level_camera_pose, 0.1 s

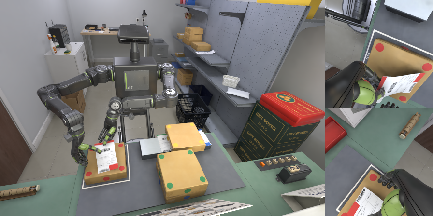R -304 670 508, 67 74 2, -71 64 -29, 80, tips 15 -1 125, 21 94 126, 4 95 125, -13 95 122, -27 96 107. L -265 666 602, -33 53 -78, 1 -83 -56, 0, tips 15 -39 124, 21 -51 126, 4 -54 125, -13 -47 121, -28 -49 109. Base. Camera 1612, 4 57 82, 100 -6 0
R424667377567574502429564471080t500500500i500500500m500500500r500500500l500500500 L434667401467553422501417444000t500500500i500500500m500500500r500500500l500500500 B500500500

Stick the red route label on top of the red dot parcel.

R433669378566575505428565474080i500499500 L433672404466558426503422437000t500498499i500501500
